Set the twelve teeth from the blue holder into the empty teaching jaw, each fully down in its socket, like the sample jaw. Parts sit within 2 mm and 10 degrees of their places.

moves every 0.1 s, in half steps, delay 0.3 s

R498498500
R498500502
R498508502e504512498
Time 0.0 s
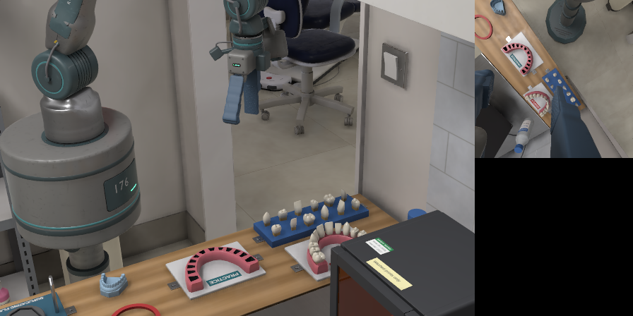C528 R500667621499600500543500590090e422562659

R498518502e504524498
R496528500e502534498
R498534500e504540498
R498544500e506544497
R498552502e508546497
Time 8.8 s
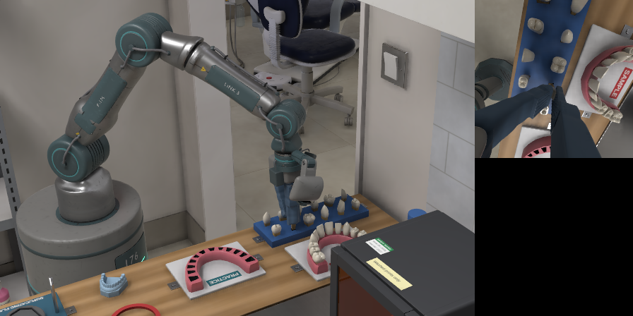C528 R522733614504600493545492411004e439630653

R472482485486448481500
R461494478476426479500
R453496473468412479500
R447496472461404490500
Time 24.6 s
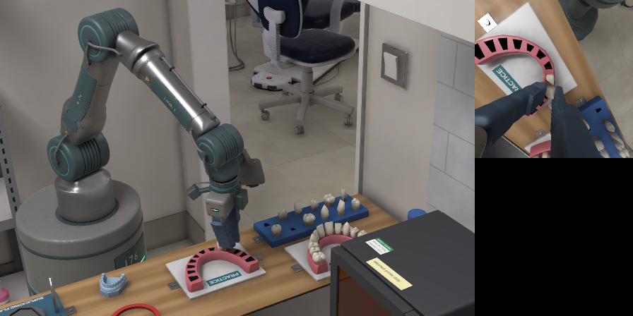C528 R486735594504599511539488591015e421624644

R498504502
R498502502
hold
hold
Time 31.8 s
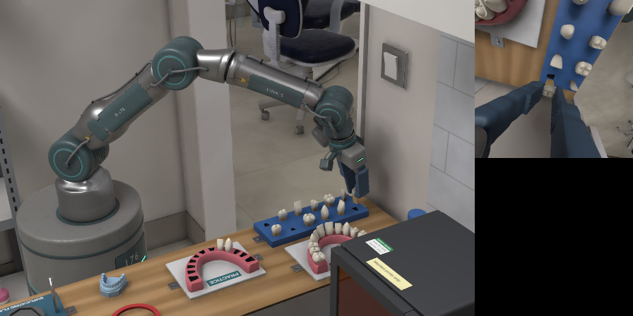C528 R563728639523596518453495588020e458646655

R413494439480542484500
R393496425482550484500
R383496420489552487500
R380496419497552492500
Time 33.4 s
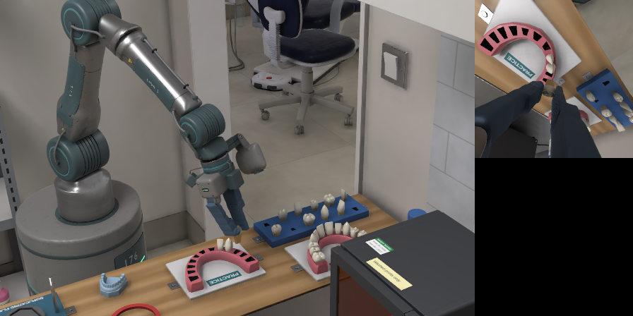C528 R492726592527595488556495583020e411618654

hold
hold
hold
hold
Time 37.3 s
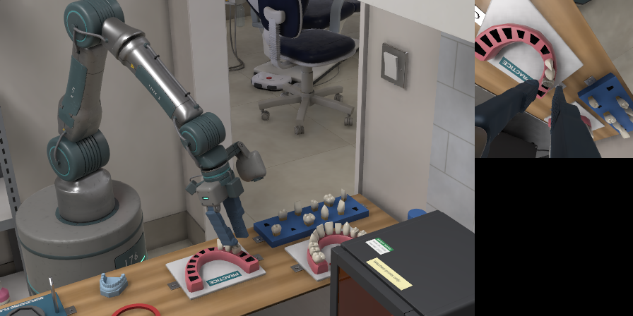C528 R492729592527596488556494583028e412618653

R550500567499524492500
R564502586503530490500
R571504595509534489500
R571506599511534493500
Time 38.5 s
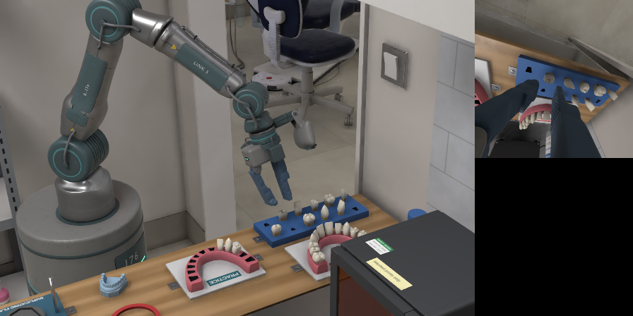C528 R519728628528594481585484550028e422619665

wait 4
R496498498
hold
hold
hold
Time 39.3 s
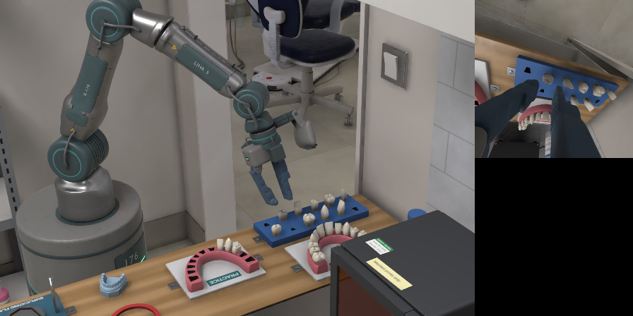C528 R519728628528594483585483549028e422619665

R500504500
R502512496
R503522494
R506528495
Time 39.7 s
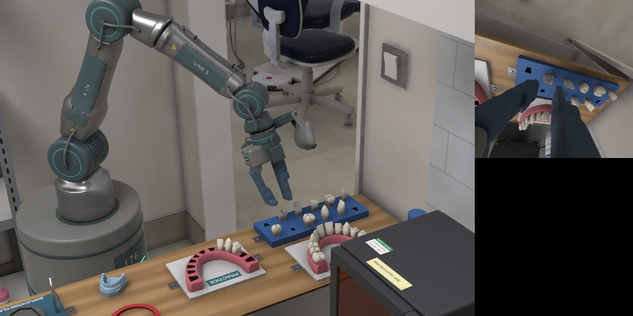C528 R519728628528594483585483549028e422619665

R504528498
R500524498
R498516498
R496510498
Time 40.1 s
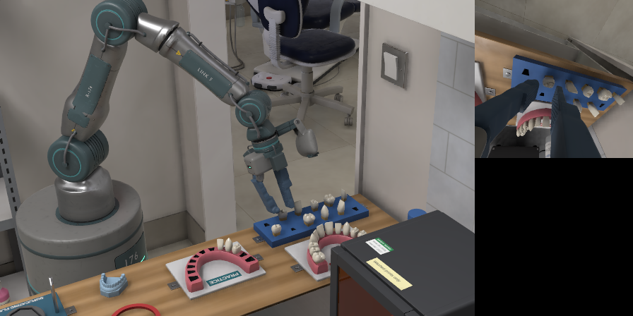C528 R521733627528594483585484549028e425621663

R496506500
hold
R498500500
R498500498498502500472
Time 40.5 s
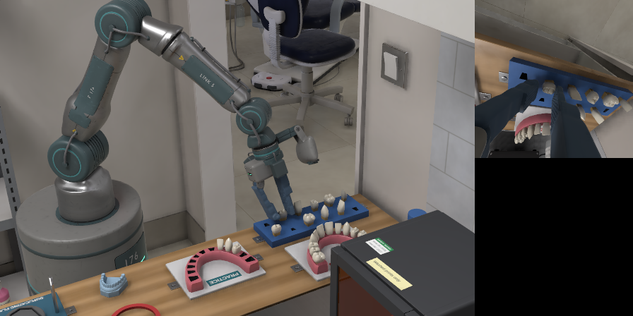C528 R520737626528594483585483549028e427622662

hold
R496498500500500500500
hold
hold
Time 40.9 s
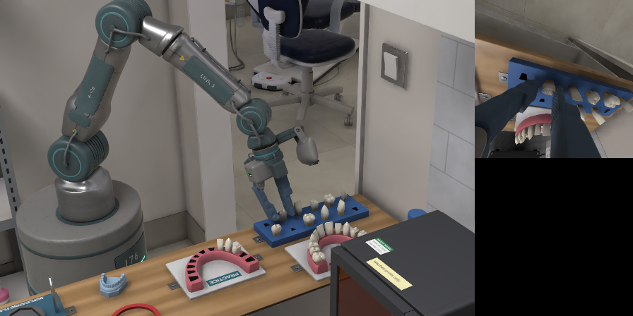C528 R521738626528594482586484549024e428622663

hold
R496488500
R496474500
R498446500
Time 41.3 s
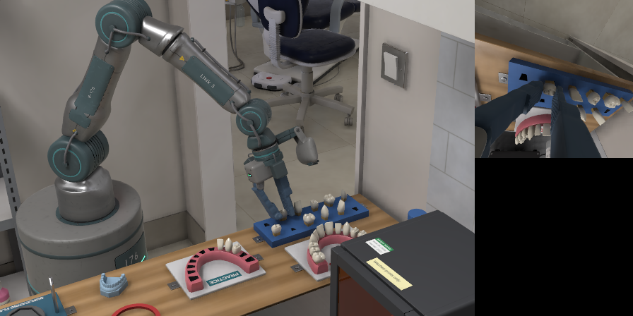C528 R520738626528594482586484549020e427622663

R498422500
R496420496
R491436489500496498500
R481462470500492498500
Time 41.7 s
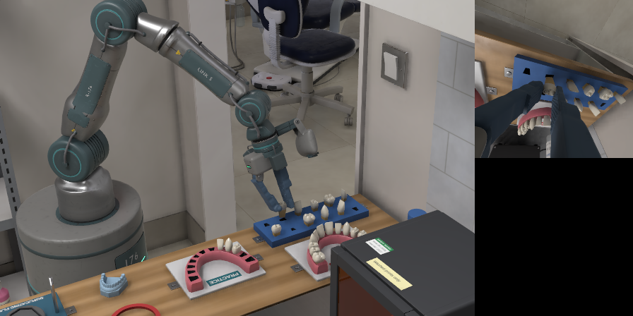C528 R520730626528594482586484549020e425621663

R468484447500490496500
R454496425498486496500
R442498410494482499500
R437502402492480503500
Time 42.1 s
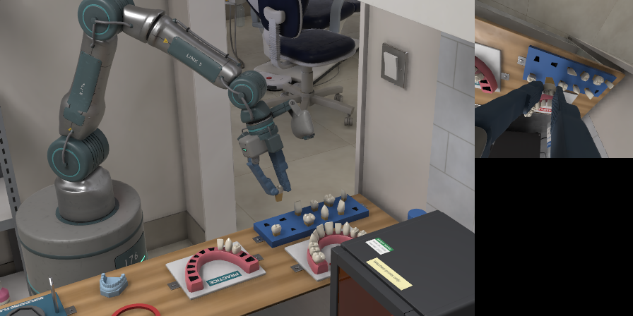C528 R517719622530594483583483553020e418618664

R437508402494480505500
R444518412500482504500
R452524429502484504500
R469528453502488504500
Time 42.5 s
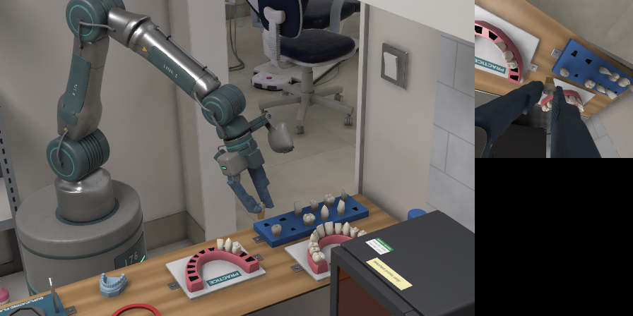C528 R506719602533593485575484564020e413617660

R483528474502492502500
R493526491
R496520500
R498510504
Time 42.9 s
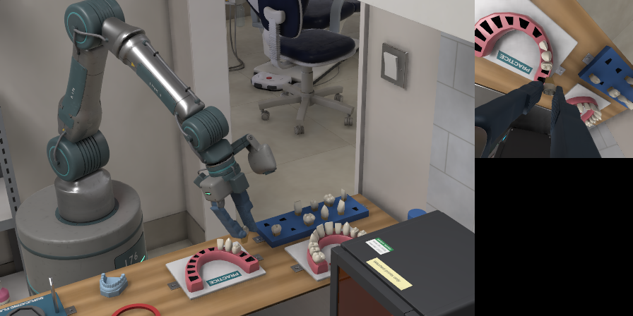C528 R497725588532594491568484571020e413619652

R498502502
hold
R498498502
hold
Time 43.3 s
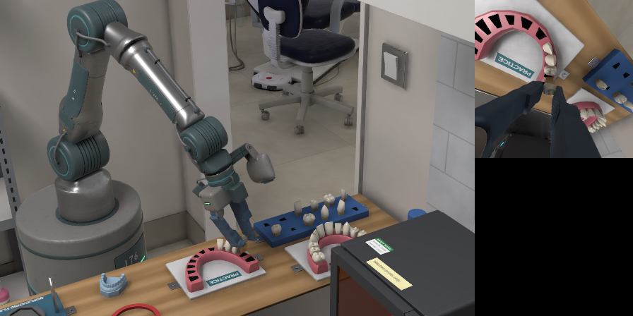C528 R497729587532594491568484572020e415620649

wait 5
R500496504
hold
hold
hold
R498500500500500498500
R498502500499498494500
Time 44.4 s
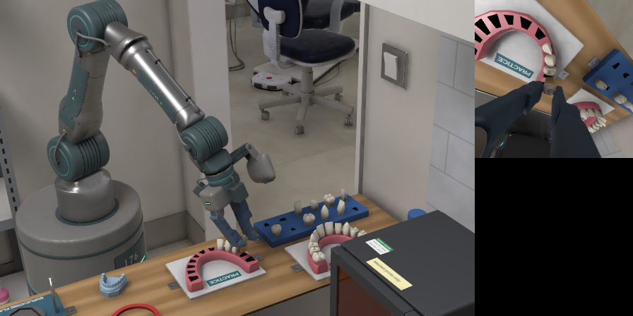C528 R497729587532594491568484572020e415620649

R498506502
R498508504
R498514502
R498518502
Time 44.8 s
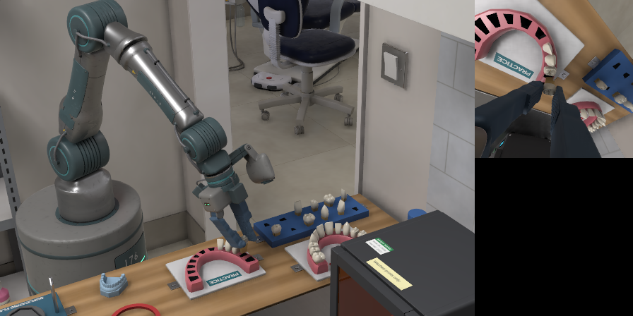C528 R497730587534594491567482572020e414620649

R498516502
R498514502
R498512502
R498510502
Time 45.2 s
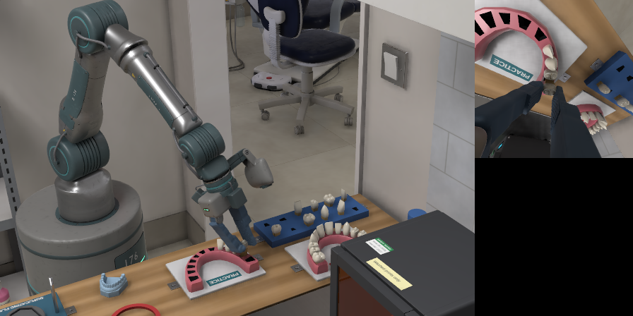C528 R496733587535593491566482573020e415621648

hold
R500500502
hold
hold
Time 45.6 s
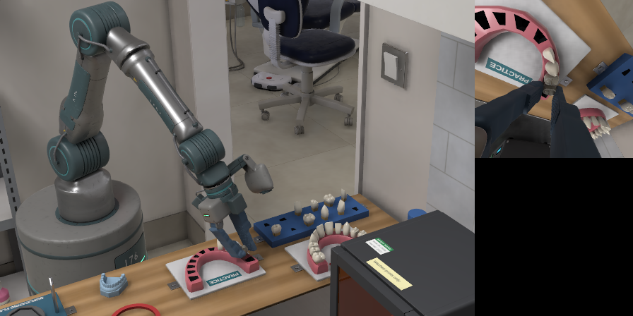C528 R496736587535593491567482572020e416621647

hold
R498498504500500500510
R498498504500500500505
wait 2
R500494502
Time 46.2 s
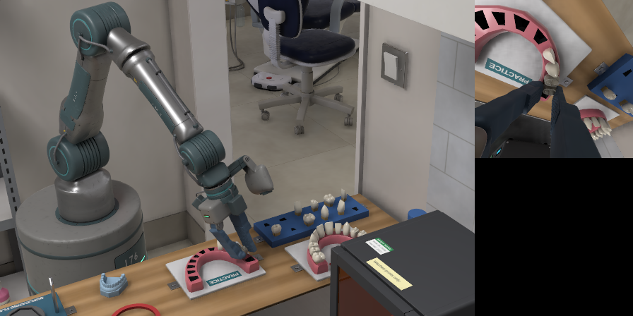C528 R496737587535593491567482572020e417621647

R500484502
R500466504
R500446504
R502444504
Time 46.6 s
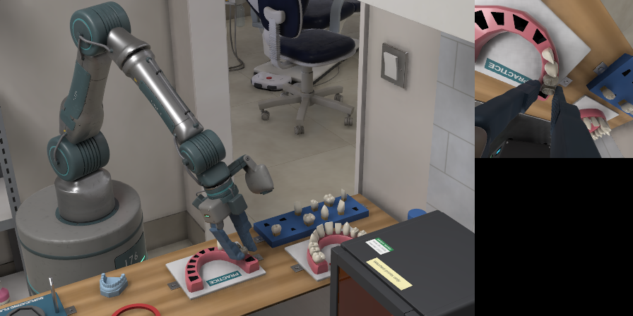C528 R497736587535593491567482572025e417621647

R507458507498502500500
R522478520496506502491
R542492536492508503500
R566496551492512499500
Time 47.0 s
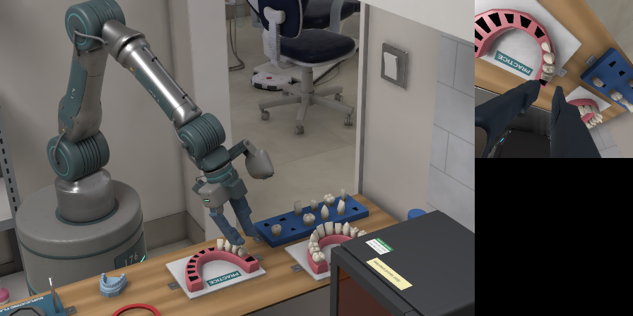C528 R497726588535593491567482572025e413619650

R584496565493514495500
R595498576499514492500
R599500580505514489500
R599502582509514489500
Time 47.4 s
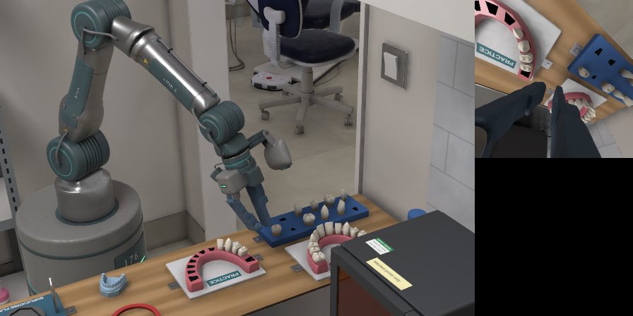C528 R508724596533593484572486568016e416619654

R597506582511512495500
R595508580515512504500
R593510578515514512500
R582510569510514519500
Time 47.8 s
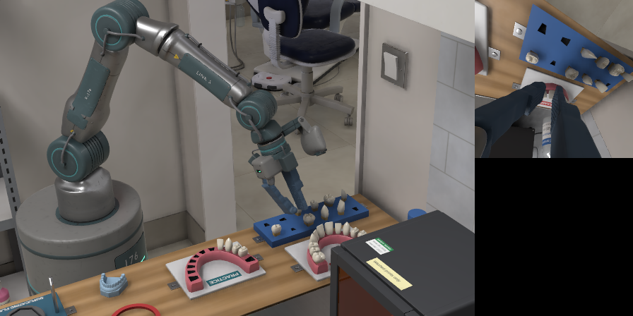C528 R530725613536592483578480559016e426622658

R565508557506510521500
R541504540504508518500
R520502520503504512500
R507498507
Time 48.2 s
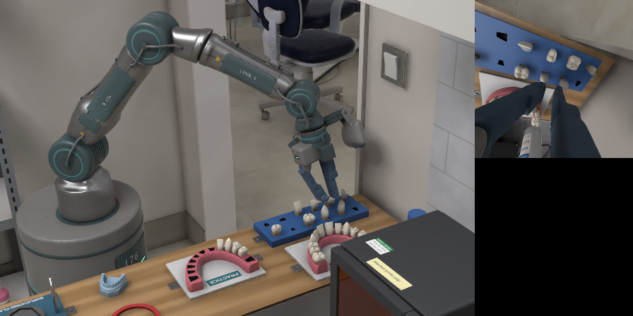C528 R549728629523596487586486549016e444632660

R500498502500500500500
hold
hold
hold
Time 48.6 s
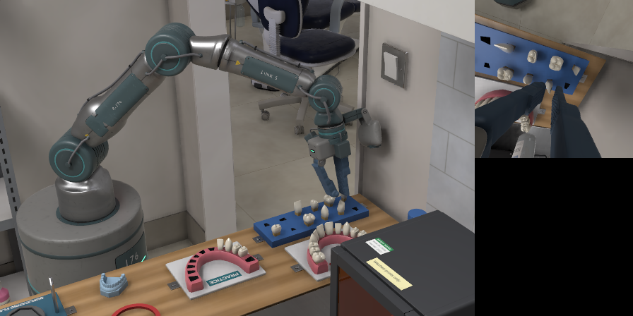C528 R554729633515598488588492547016e454640661

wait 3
R496496498
hold
hold
R498498498
hold
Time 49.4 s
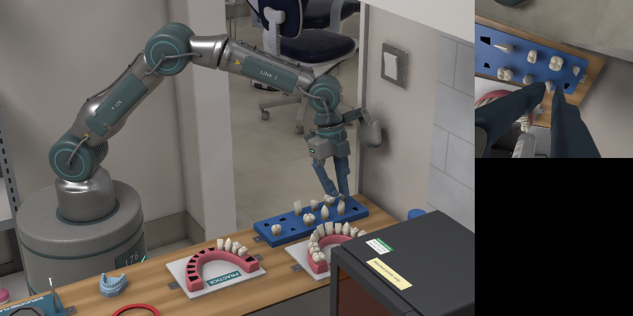C528 R554729633516598488588492547016e453640661

hold
R500504498
R502512498
R502522496
R502526496502500500500
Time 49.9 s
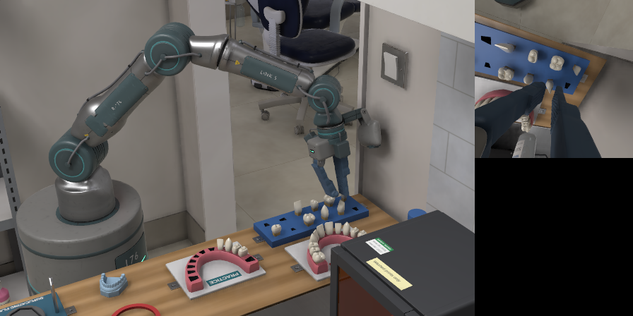C528 R554729633516598488588492547016e453640661

R500526498
R498522498500500500500
R496516498
R496512498
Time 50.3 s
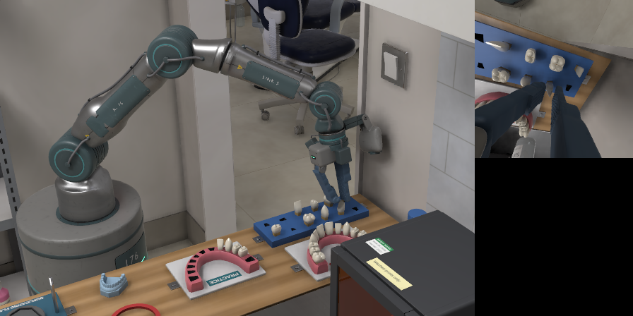C528 R554733632516598488588492547016e455641660

R496508498
hold
hold
R496498500500500500484
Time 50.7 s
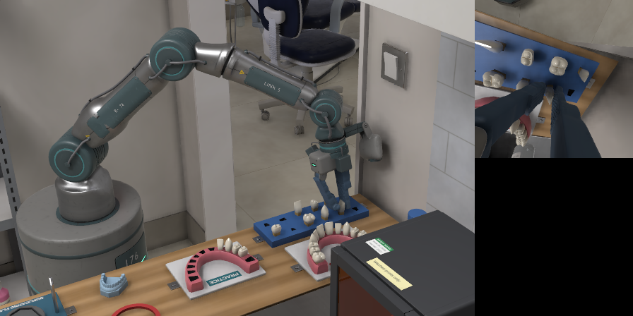C528 R554738632515598488588492547016e456643660

hold
hold
hold
hold
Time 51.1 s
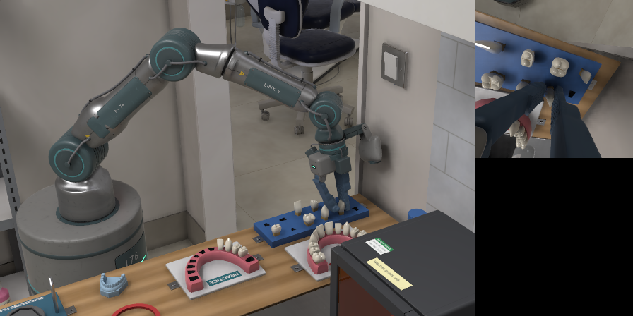C528 R554739632515598488588492547016e456643660

hold
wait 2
R498488498
R498472498
R498444500
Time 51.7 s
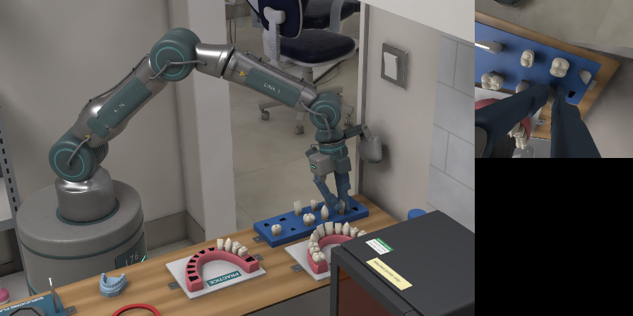C528 R554739632515598488588492547009e456643660

R496422500
R492420499500498498500
R483436494500494496500
R466462484499484488500
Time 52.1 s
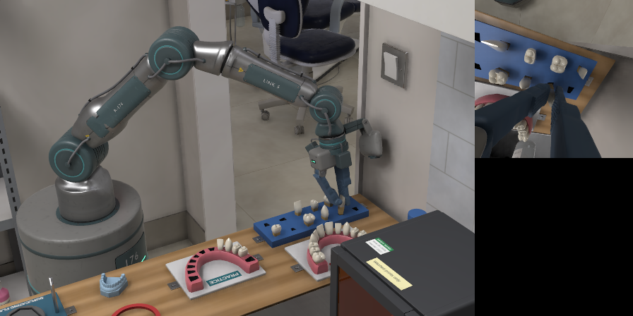C528 R554733632515598488588492547009e455641660

R445484472494472483500
R419492459488460481500
R400494451480454482500
R389496446475452489500
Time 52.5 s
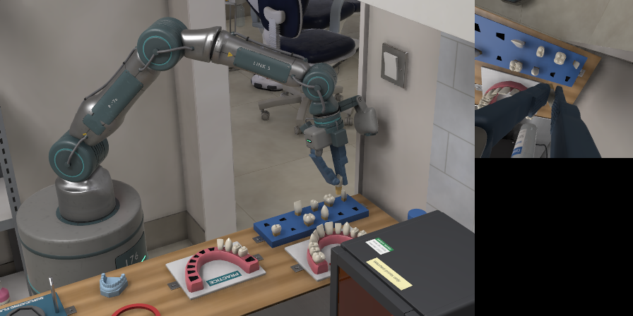C528 R551720631520597489585488552009e447635661

R385498446472452499500
R385500446471452509500
R385500446473452515500
R383498446478452521500
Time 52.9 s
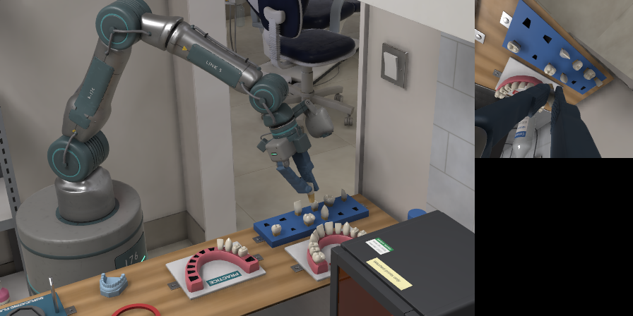C528 R531719620537592486561487578009e425621661

R381500447483450526500
R382506449495448529500
R384512452509448531500
R397518461521452528500
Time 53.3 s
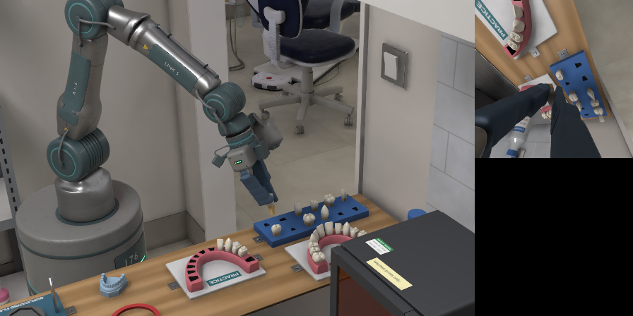C528 R507719609536592482529507595009e410616662

R412524469526458521500
R442530480524470514500
R467530490515482508500
R486526498507492505500
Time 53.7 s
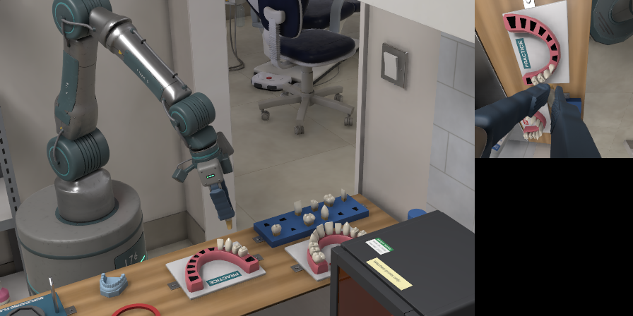C528 R483722598522597497489505599009e405615658

R494518503
R498510504500500502500
R500504502
hold
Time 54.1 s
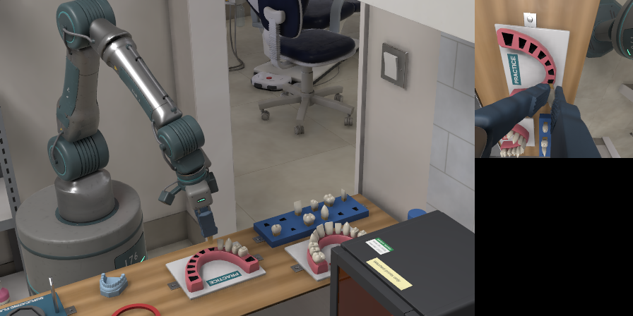C528 R474728595515598513474492596009e409618650

R498498502
hold
hold
hold
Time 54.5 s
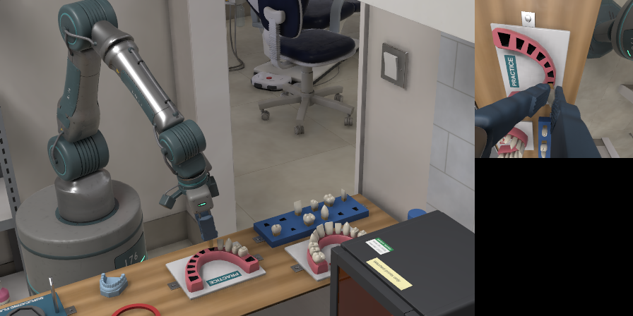C528 R474730595514598513474491596009e410619649

hold
hold
R500498504
R501498506
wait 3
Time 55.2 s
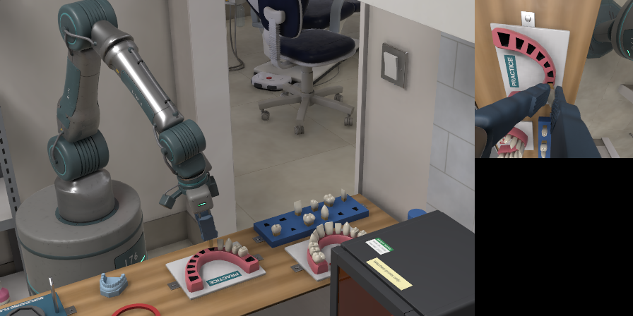C528 R474730595514598513474491596009e410619649

R500500502502498500500
R500502502504498500500
R500506500
R498508502502500500500
R498514504
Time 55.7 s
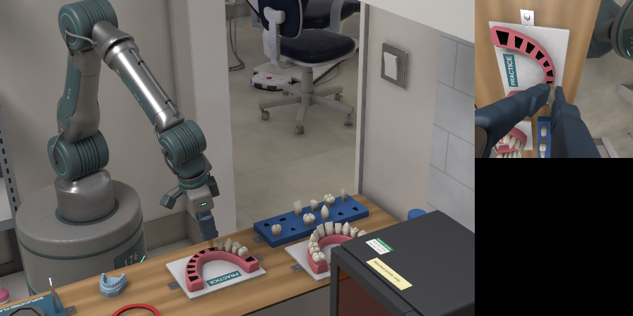C528 R474730596514598514474490596009e410619649

R498518502
R500518502
R500514502
R498510502
